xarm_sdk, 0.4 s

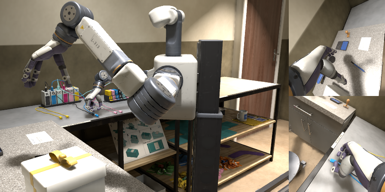R 483 -202 31, -23 18 -96, 60 80 0, 10, tips 18 29 106, 18 64 108, 6 44 74, -10 40 66, -22 39 59. L 421 460 315, 0 0 -100, -100 0 0, 96, tips 15 12 123, 21 -106 124, 4 -106 125, -13 -107 122, -28 -104 102. Base. Camera 38 1239 458, 11 -97 -22, -99 -12 0
right.set_servo_cartesian([483.0, -201.8, 31.4, -180.0, -17.1, 143.0])
right.set_gripper_position(88)
right.move_thumb(17.7, 29.2, 106.3)
right.move_index(17.9, 64.4, 107.7)
right.move_middle(6.3, 43.7, 74.2)
right.move_ring(-10.1, 39.9, 65.8)
right.move_little(-21.7, 38.8, 59.4)
left.set_servo_cartesian([420.5, 460.2, 314.7, 180.0, 0.0, -89.9])
left.set_gripper_position(850)
left.move_thumb(15.1, 12.0, 123.1)
left.move_index(21.1, -105.7, 124.2)
left.move_middle(4.0, -106.2, 125.3)
left.move_ring(-12.5, -106.9, 121.6)
left.move_little(-28.1, -104.4, 102.2)
base.move(0.0, 0.0, 0.0)

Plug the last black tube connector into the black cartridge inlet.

right.set_servo_cartesian([479.2, -200.2, 0.4, -180.0, -17.1, 143.5])
right.set_gripper_position(96)
right.move_thumb(17.5, 29.2, 106.0)
right.move_index(17.9, 65.1, 107.2)
right.move_middle(6.3, 43.8, 74.3)
right.move_ring(-10.2, 39.9, 65.7)
right.move_little(-21.0, 38.7, 59.0)
